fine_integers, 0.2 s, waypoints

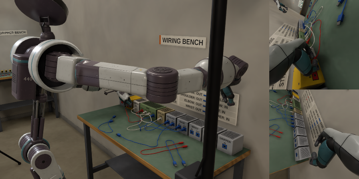R 761 -584 307, 16 -13 -98, 63 77 0, 14, tips 24 34 133, 26 83 136, 9 55 93. L 782 344 38, 51 -2 -86, 1 100 -2, 0, tips 31 -45 134, 27 -71 135, 9 -56 78. Base. Camera -371 -1276 739, 58 77 -27, 80 -60 -2
76117,-58392,30671,9904,27788,-991,1449,2390,3379,13334,2567,8278,13556,872,5458,9259,78179,34381,3803,68,26092,-248,0,3133,-4525,13425,2710,-7080,13494,859,-5635,7823,0,0,0

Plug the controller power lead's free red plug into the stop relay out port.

76252,-58395,30479,9910,27809,-1010,1406,2390,3305,13335,2498,8210,13548,873,5460,9269,79517,34456,4162,38,25792,-272,0,2756,-6727,12020,3199,-5018,12158,861,-5633,7833,23,2,-3
